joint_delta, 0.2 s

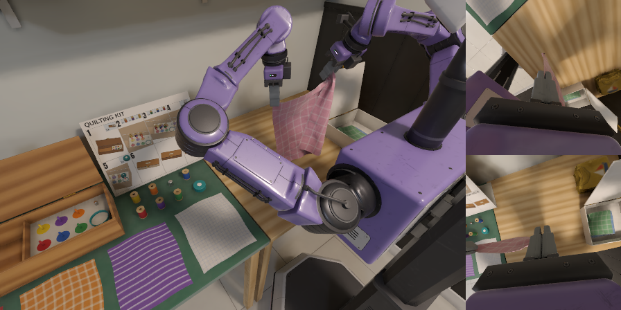R joints 135 41 94 119 -32 -121 -56, 399 -101 404, 51 -3 -86, -7 -100 0, 6. L joints 124 39 91 102 -10 -125 -21, 411 99 362, -4 -12 -99, 73 -68 5, 2. Torso joints 692. Base. Camera -65 541 717, 64 -38 -67, -53 -85 -2

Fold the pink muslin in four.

R446535552531472527400499 L518508482511508512545501 B500500500
